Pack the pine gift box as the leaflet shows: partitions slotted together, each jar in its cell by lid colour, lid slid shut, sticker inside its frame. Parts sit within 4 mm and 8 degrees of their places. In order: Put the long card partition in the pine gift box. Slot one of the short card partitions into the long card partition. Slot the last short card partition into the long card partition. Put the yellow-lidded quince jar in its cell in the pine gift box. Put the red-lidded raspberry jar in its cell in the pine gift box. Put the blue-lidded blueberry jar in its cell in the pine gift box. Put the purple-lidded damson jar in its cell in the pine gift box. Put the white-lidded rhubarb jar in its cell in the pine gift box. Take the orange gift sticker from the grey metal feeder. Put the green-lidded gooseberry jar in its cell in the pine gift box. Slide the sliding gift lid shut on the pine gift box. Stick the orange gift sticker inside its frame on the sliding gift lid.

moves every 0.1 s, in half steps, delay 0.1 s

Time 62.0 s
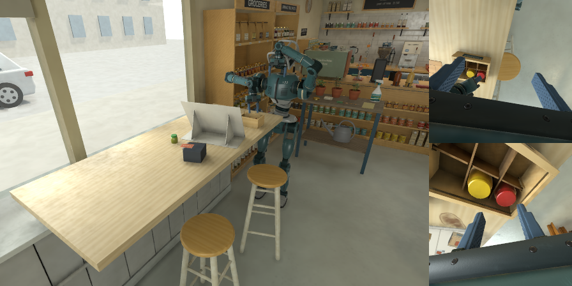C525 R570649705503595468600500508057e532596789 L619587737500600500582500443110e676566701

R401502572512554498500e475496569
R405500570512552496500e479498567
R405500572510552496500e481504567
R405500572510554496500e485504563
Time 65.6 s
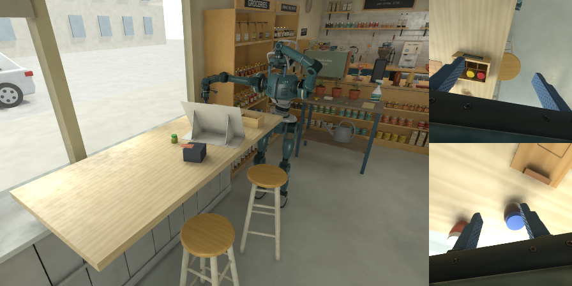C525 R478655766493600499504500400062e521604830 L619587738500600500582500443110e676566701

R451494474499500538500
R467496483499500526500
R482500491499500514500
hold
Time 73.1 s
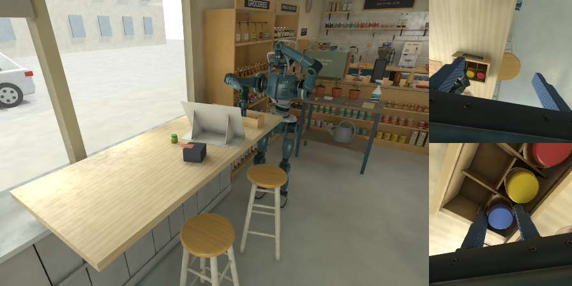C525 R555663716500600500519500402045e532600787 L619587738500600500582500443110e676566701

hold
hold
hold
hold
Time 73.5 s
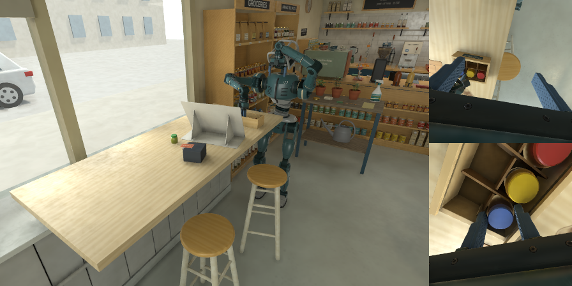C525 R555663716500600500519500402045e532600787 L619587738500600500582500443110e676566701

hold
hold
hold
hold
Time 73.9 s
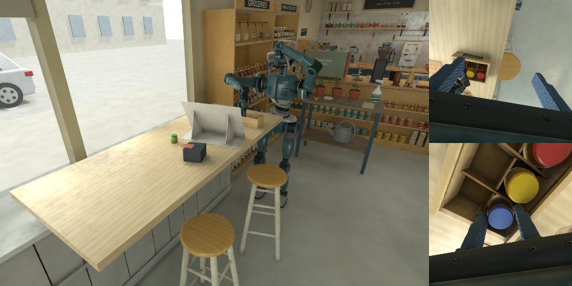C525 R555663716500600500519500402045e532600787 L619587738500600500582500443110e676566701

hold
hold
hold
R498498500
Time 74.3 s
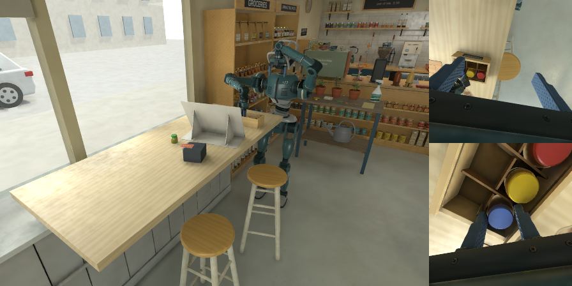C525 R555663716500600500519500402045e532600787 L619587738500600500582500443110e676566701

R498484500
R498464500
R492438494500504500500
R479428485500510500517e512466498
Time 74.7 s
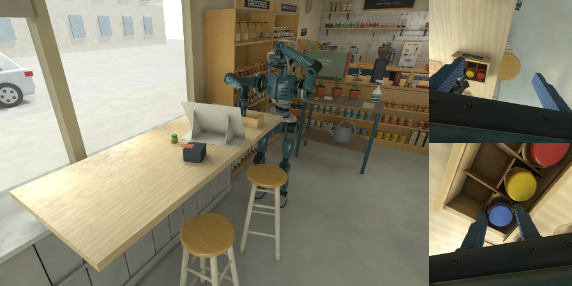C525 R554660716500600500519500402045e532598788 L619587737500600500582500443110e676566701

R447450466500524500500
R420480449500538498500
R412496444500540498500
R418498449500536500500
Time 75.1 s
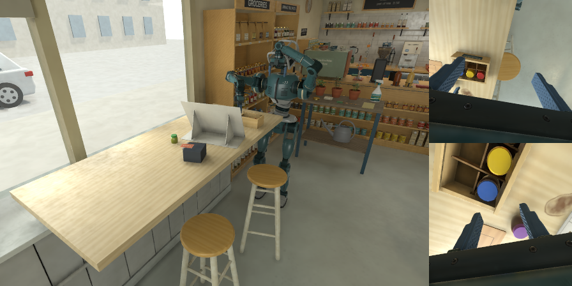C525 R544649709501600500501500400062e535595784 L619587738500600500582500443110e676566701

R437498462500528502500
R459500474500520502500
R479500485
hold
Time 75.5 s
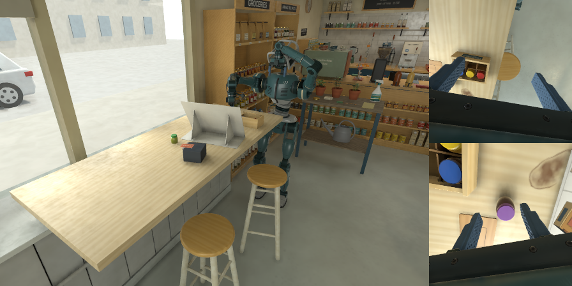C525 R530649700501600500480501402062e541598774 L619587738500600500582500443110e676566701

hold
hold
R488516504500502500500
R476536505
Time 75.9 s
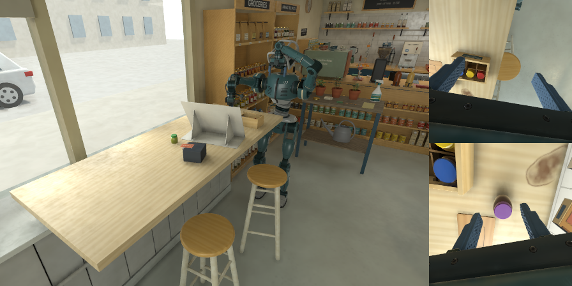C525 R529649700500600500479500402062e542599774 L619587738500600500582500443110e676566701

R470554509e490518508
R470560509498500502500
R480556505
R492544502500500500500
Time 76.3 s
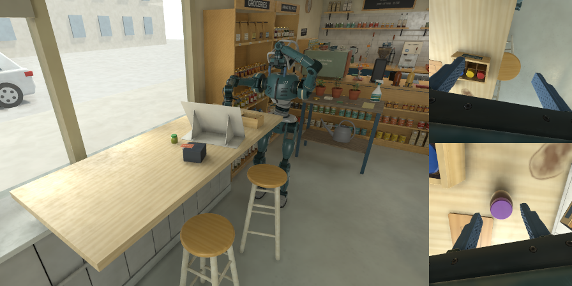C525 R523659701500600500478500402062e539603775 L619587738500600500582500443110e676566701

R498524500
R500508500
hold
hold
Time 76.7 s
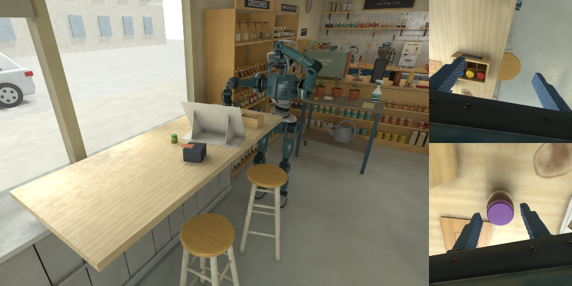C525 R522665701500600500478500402062e539606775 L619587737500600500582500443110e676566701

R500500500500500500460
R500500500500500500460
R500498500500500500460
R500498500500500500460
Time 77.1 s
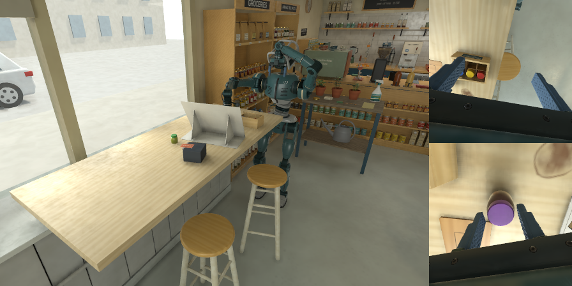C525 R522665702500600500478500402048e539606775 L619587738500600500582500443110e676566701

R500500500500500500460
R500500500500500500490
R500500500500500500490
R500500500500500500490
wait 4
R500480500
R504458500500498500500
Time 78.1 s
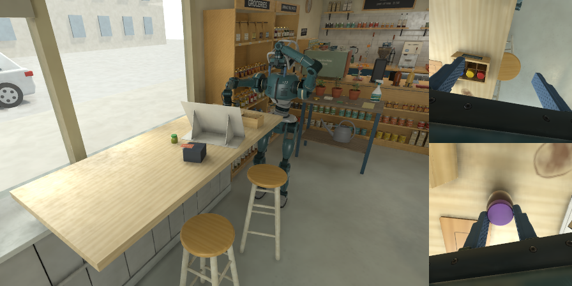C525 R522665702500600500478500402040e539606775 L619587738500600500582500443110e676566701

R522432507500490500500
R545416516500480500500
R563410525500472500500e493444534
R577418529500466500500
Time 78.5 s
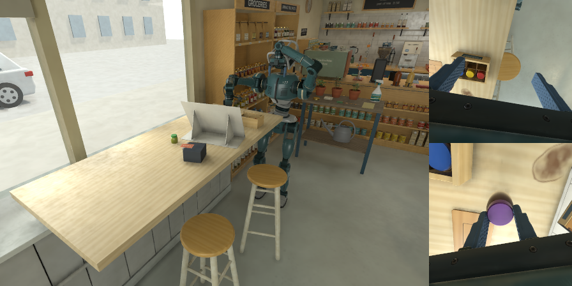C525 R527652703500600500486500401040e538599778 L619587737500600500582500443110e676566701

R591428534500460500500
R601442536500456498500
R606464540502452498500
R608486540502450500500e499480514
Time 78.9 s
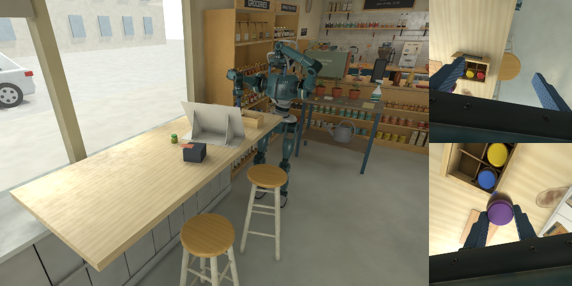C525 R546636710500600499515499401040e536590785 L619587738500600500582500443110e676566701

R607506538502452500500e502486508
R601516536502454498500e502496500
R577518527500464498500
R551516518500476498500
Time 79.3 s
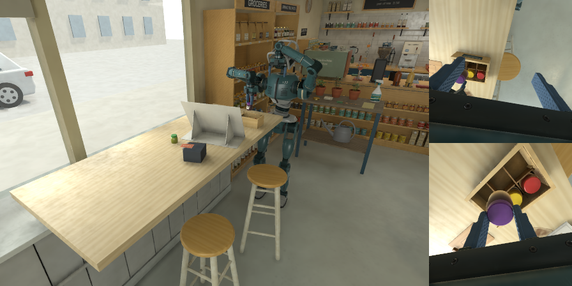C525 R568636719500600500549500413040e537587787 L619587738500600500582500443110e676566701

R526510509
hold
R502500500500500500500
hold
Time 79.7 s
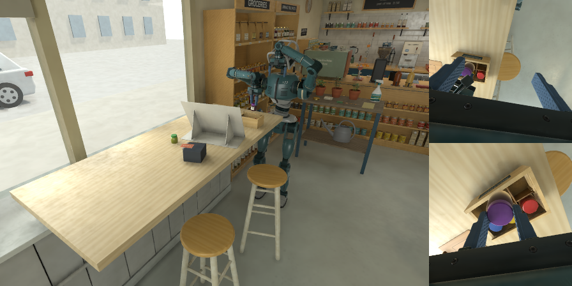C525 R575638721500600500558500419040e537587786 L619587738500600500582500443110e676566701

R498502498
R486510491500498500500
R477520485
R480528487
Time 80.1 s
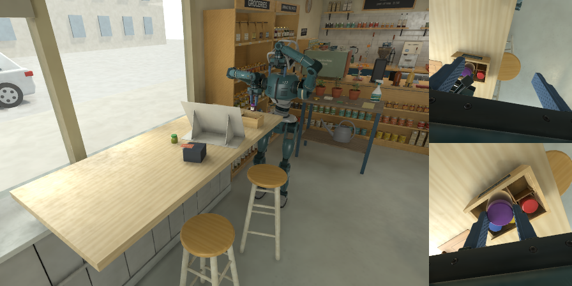C525 R574639721500600500559500419040e536588786 L619587738500600500582500443110e676566701

R490530494500498502500
R496534498
R500540500
R500548500
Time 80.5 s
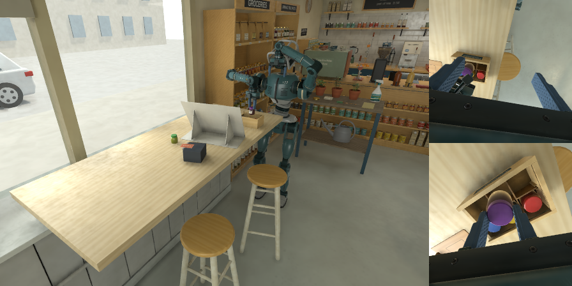C525 R572646719500600500560500420040e536592785 L619587738500600500582500443110e676566701

R500552500e496518496
R500554500e496518496
R500550500e496520496
R500538500e498516496
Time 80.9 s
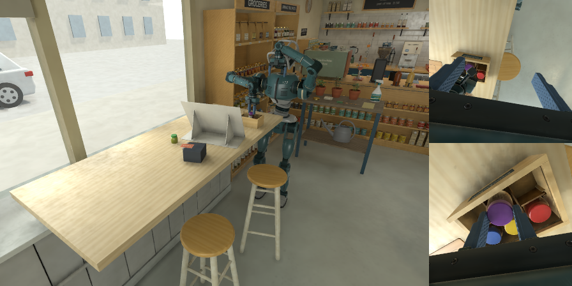C525 R571657719500600500560500420040e534596784 L619587738500600500582500443110e676566701

R500526500
R500512500
R500504500
hold
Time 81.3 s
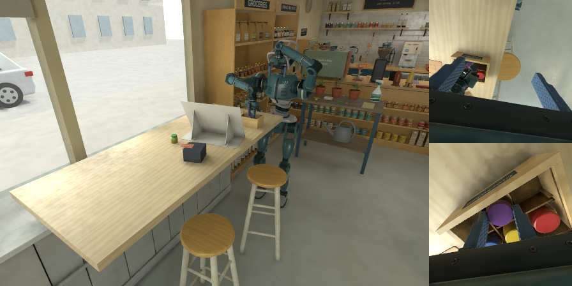C525 R571663719500600500560500420040e534599783 L619587737500600500582500443110e676566701

hold
R500502500500502500514
R500502500500502500505
R500500500500500500500
